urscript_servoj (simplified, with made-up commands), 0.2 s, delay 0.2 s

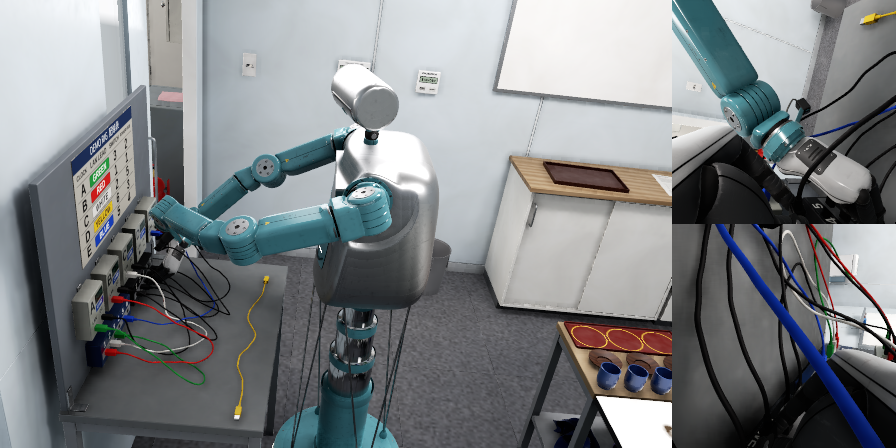R joints 73 2 -142 28 38 26 7, 638 -62 67, 72 7 -70, -18 98 -9, 2, tips 20 35 124, 16 58 126, 7 45 63. L joints 73 9 -77 53 98 -48 -86, 595 -29 209, 47 -13 -87, 27 96 0, 1, tips 15 -35 124, 16 -57 126, 7 -45 63. Torso joints 419. Base. Camera 166 1502 1138, -4 -89 -46, -99 -1 10
right: servoj([1.2657, 0.0277, -2.4818, 0.4864, 0.6585, 0.4592, 0.1277])
right: rq_move(251)
right: set_thumb([0.020, 0.035, 0.124])
right: set_index([0.016, 0.058, 0.126])
right: set_middle([0.007, 0.045, 0.063])
left: servoj([1.2693, 0.1577, -1.3426, 0.9222, 1.7083, -0.8372, -1.5008])
left: rq_move(253)
left: set_thumb([0.015, -0.035, 0.124])
left: set_index([0.016, -0.057, 0.126])
left: set_middle([0.007, -0.045, 0.063])
set_torso([0.419])
set_base([0.000, 0.000, 0.0000])

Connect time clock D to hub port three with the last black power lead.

right: servoj([1.1706, -0.0362, -2.3799, 0.2372, 0.4097, 0.5480, 0.2921])
right: rq_move(255)
right: set_thumb([0.019, 0.071, 0.105])
right: set_index([0.024, 0.020, 0.103])
right: set_middle([0.006, 0.045, 0.063])
left: servoj([1.2674, 0.1501, -1.3388, 0.9045, 1.7139, -0.8404, -1.5145])
left: rq_move(255)
left: set_thumb([0.017, -0.044, 0.122])
left: set_index([0.017, -0.048, 0.123])
left: set_middle([0.006, -0.045, 0.063])
set_base([0.000, 0.000, -0.0001])
